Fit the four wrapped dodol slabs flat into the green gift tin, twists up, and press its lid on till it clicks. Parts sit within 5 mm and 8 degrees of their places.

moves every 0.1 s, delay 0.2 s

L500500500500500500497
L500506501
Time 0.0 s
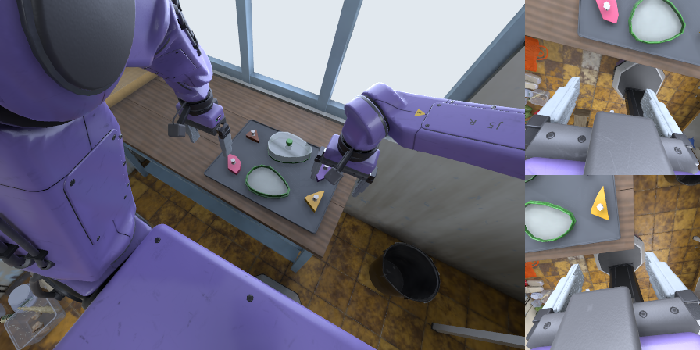C558 R548610315500600500588500453094e602532255 L470606341500600500588500453094e478502273

L500516504500500500497e492499516
L502530513e492503534
L505543525500500500497
L507551536
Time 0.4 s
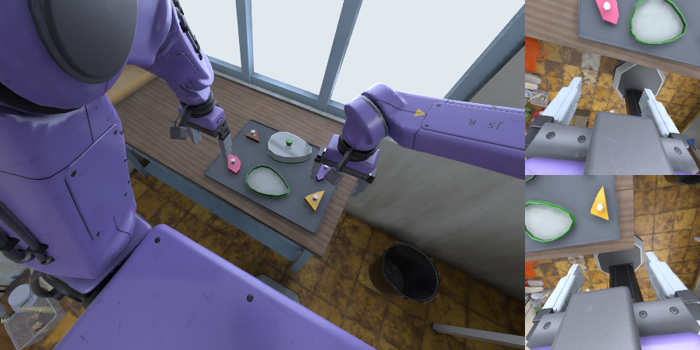C558 R548610315500600500588500453094e602532255 L470609342500600500588500453088e478502276

L508554544500500500497
L508554546
L508554546501500500497
L507555542
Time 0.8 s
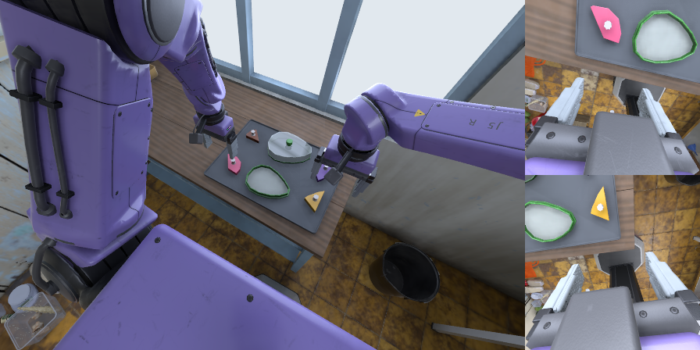C558 R548610315500600500588500453094e602532255 L472629356500600499588499453082e478512302

L507557537502500500497
L505553527e505544536
L503543515501500500500
L502527506
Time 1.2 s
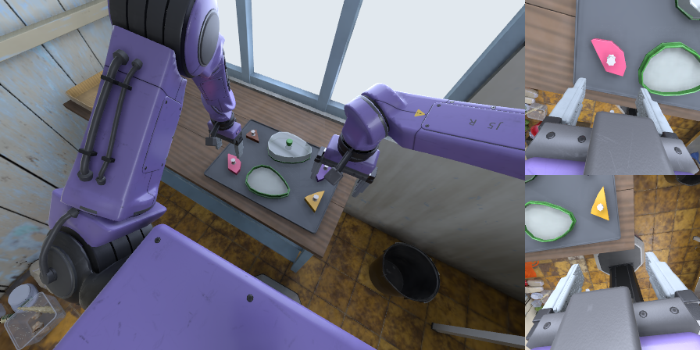C558 R548610315500600500588500453094e602532255 L475647369500600499588500453076e479524316

L501513501
hold
L500500500
hold
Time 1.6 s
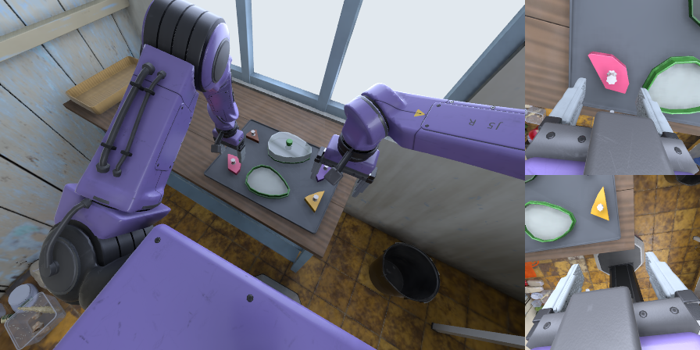C558 R548610315500600500588500453094e602532255 L475657371500600500588500453076e480534323

hold
hold
L500509501500500500482
L500519503500500500464
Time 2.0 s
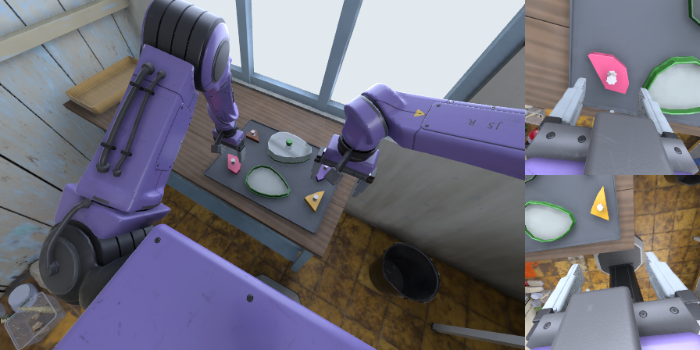C558 R548610315500600500588500453094e602532255 L475657372500600500588500453076e480534323

L499527503
L499527503500500500492
L499521501
L500513500
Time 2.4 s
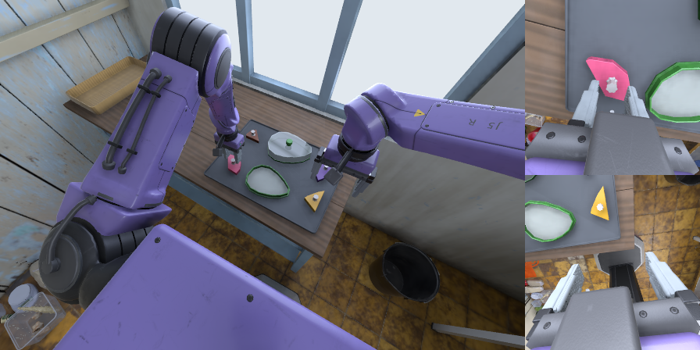C558 R548610315500600500588500453094e602532255 L475665372500600499588500453032e479540326

hold
hold
hold
L500500500501500500480
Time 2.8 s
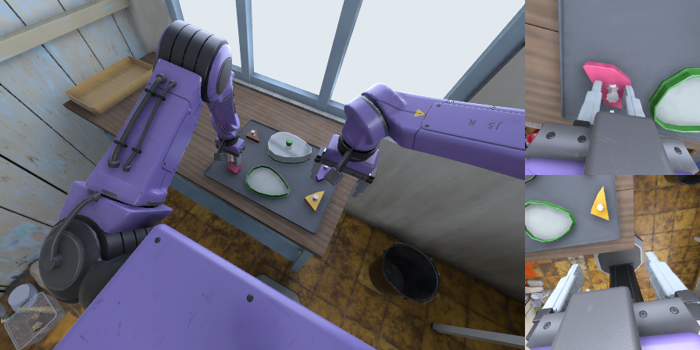C558 R548610315500600500588500453094e602532255 L475668373500600500588500453032e479542328

hold
hold
hold
hold
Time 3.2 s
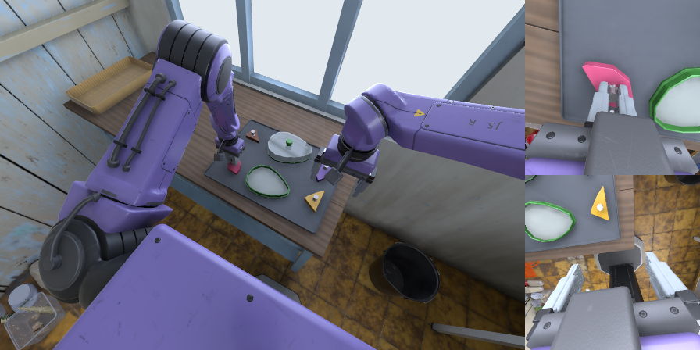C558 R548610315500600500588500453094e602532255 L475668373500600501588500453016e479542327

L500500500499500500496
hold
L500500500500500500500
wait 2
L502490499500494500500
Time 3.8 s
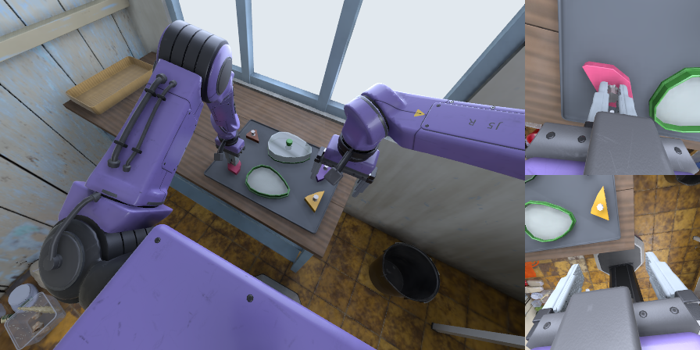C558 R548610315500600500588500453094e602532255 L475668373500600500588500453016e479542327

L506480498500485500500
L518472493500468500500
L530471488500454500500
L538477485500443500500
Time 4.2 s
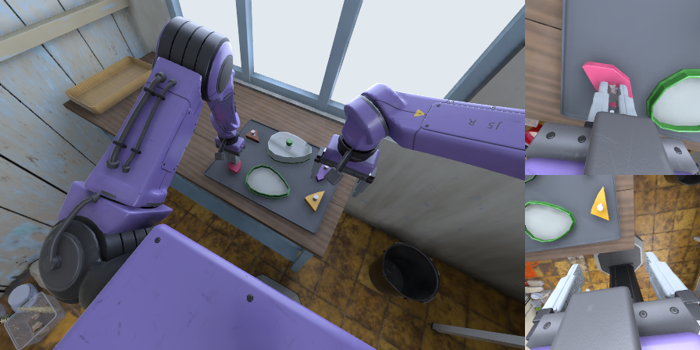C558 R548610315500600500588500453094e603532255 L476664372500600500593500463016e482538324

L542483484500440500500e533494472
L543491483500440499500e522494478
L544494484500442499500e512493484
L537500486500453499500e507497491
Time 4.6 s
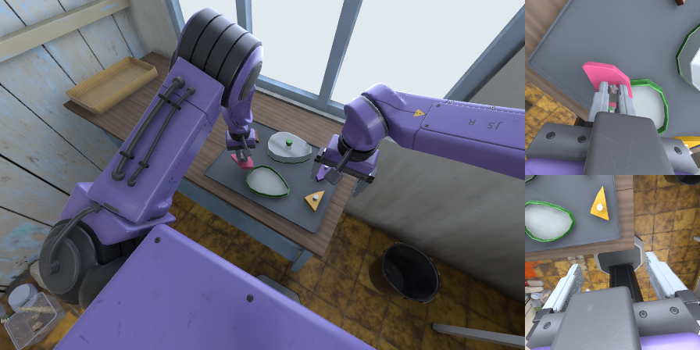C558 R548610315500600500588500453094e602532255 L489656367499600500595501530016e494535314

L529503489500467500500e506501495
L517504493500482500500
hold
hold
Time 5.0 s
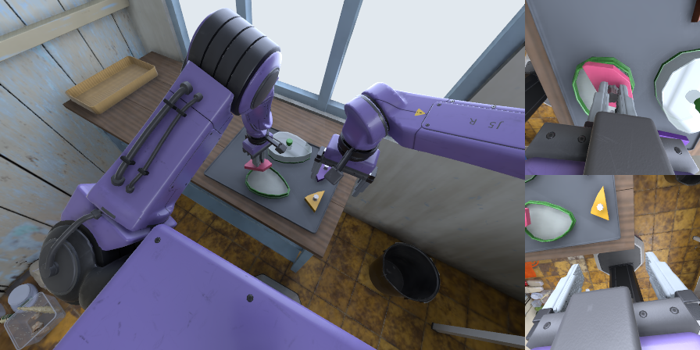C558 R548610315500600500588500453094e602532255 L502656362500600500566500575016e497534311

hold
hold
hold
L499507500e496503506
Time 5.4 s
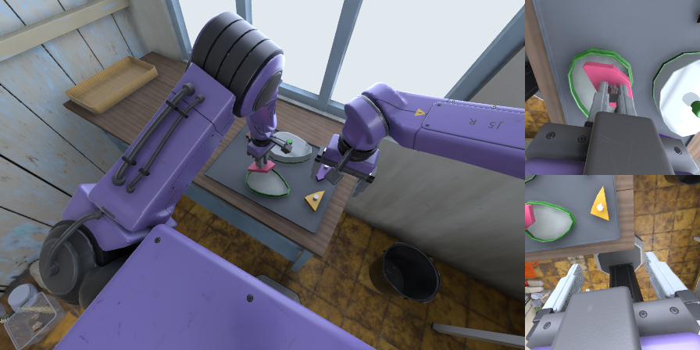C558 R548610315500600500588500453094e602532255 L503656362500600500563500578016e497534311

L499513499500499500500e494506510
L499517499
L499516500
L500514500
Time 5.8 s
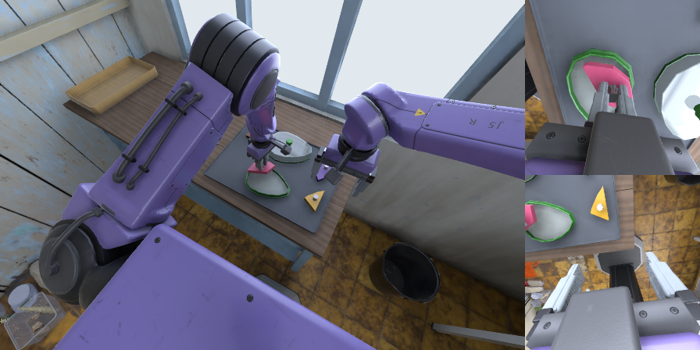C558 R548610315500600500588500453094e602532255 L503660361500600500562500578016e495536314

L500513500
L500511500
L499509501500499500500
L499506501
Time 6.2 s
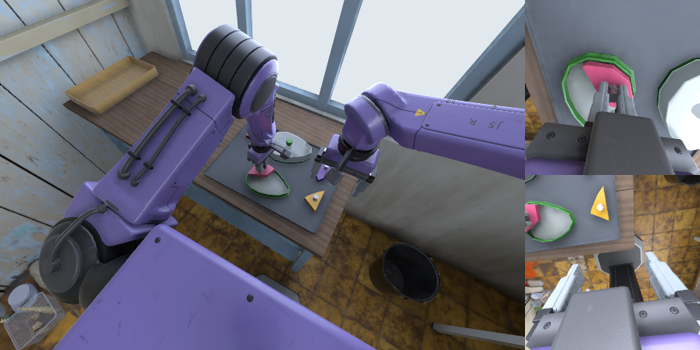C558 R548610315500600500588500453094e602532255 L503665362500600500562500578016e495540316

hold
L500501500
hold
hold
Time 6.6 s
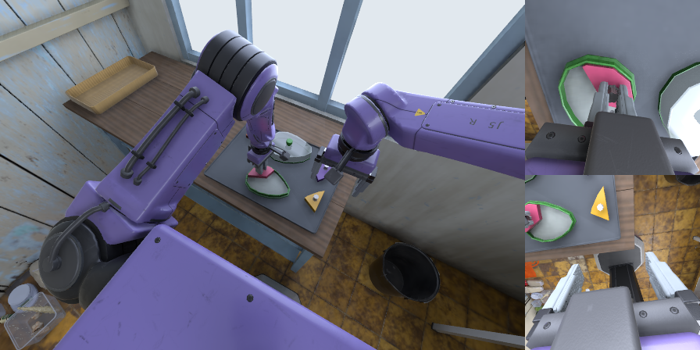C558 R548610315500600500588500453094e602532255 L503666362500600500562500579016e495541317

L500500500500500500512
hold
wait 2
L500495500
L500486500500501500500
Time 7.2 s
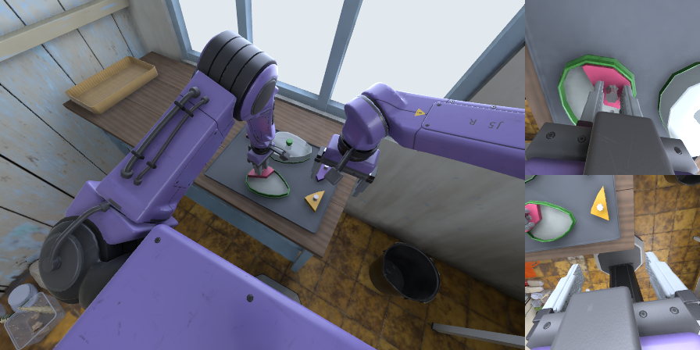C558 R548610315500600500588500453094e602532255 L503666362500600500562500579028e495541317

L498476509501508501508
L495469525503520502500
L490471543505533504528
L488479558507543505500
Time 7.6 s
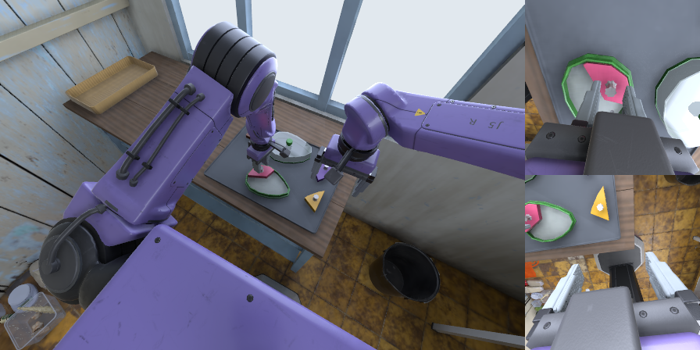C558 R548610315500600500588500453094e602532255 L502660365499600501569500572036e494537315

L487489566508549505513
L487496570509552503500
L488500570509550502500
L488503567509546500500
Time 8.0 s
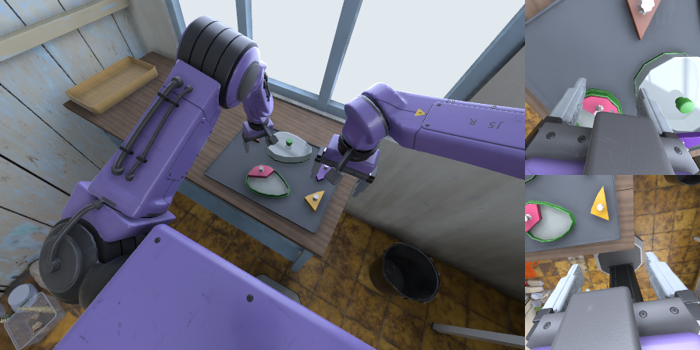C558 R548610315500600500588500453094e602532255 L498654387497599512597500523076e486540322

L490506557508537500500
L492508543506526499500
L496508526504515499500
L499505512
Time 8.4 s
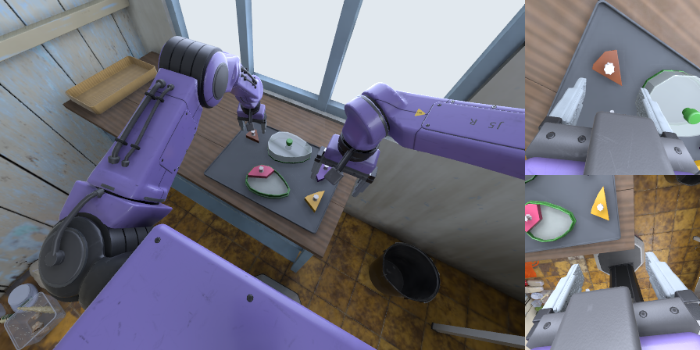C558 R548610315500600500588500453094e603532255 L494655408505598520597500475076e475551332

hold
hold
hold
hold
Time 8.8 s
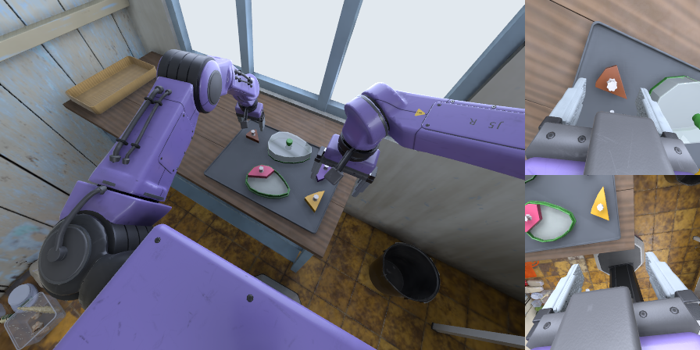C558 R548610315500600500588500453094e602532255 L494657411507597521595500469076e472554334

L500509500500500500482
L501518500500500500464
L500525500
L500524500500500500486
L500518500
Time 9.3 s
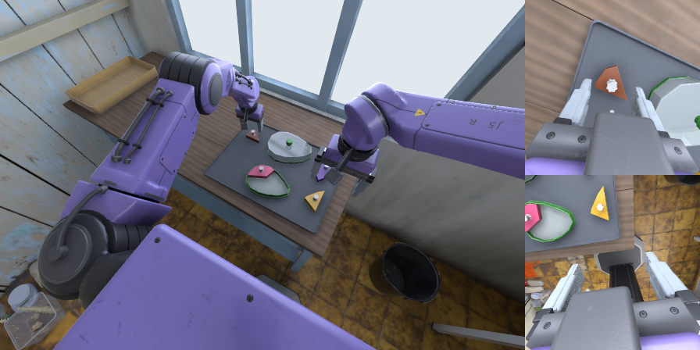C558 R548610315500600500588500453094e602532255 L494661411507597521595500469040e473558334

L501512500
hold
hold
hold
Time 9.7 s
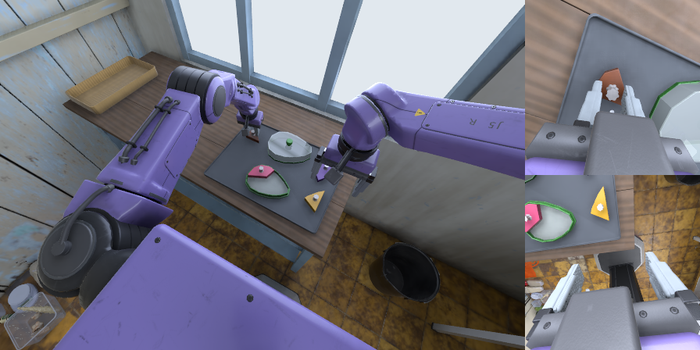C558 R548610315500600500588500453094e602532255 L494667411507597521595500469032e473563335

L500500500500500500481
hold
hold
hold
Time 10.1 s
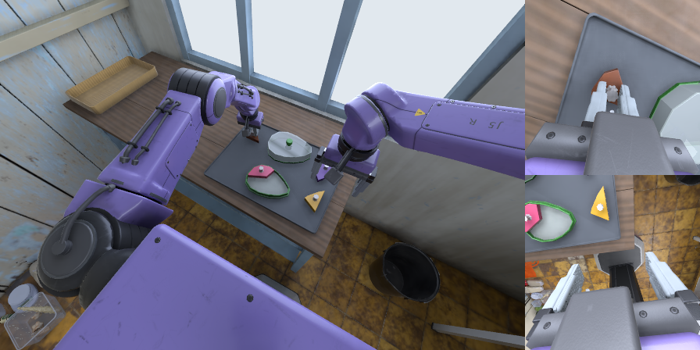C558 R548610315500600500588500453094e602532255 L494667411507597521595500469016e473563335

hold
L500500499500500500496
hold
hold
L500500500
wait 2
Le493500502
Le485500504
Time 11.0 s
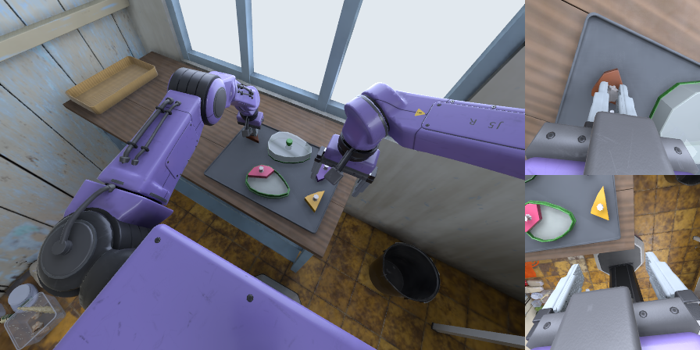C558 R548610315500600500588500453094e602532255 L494667411507597521595500469015e473563335

Le480501505
Le480503505
Le478505505
Le479505504
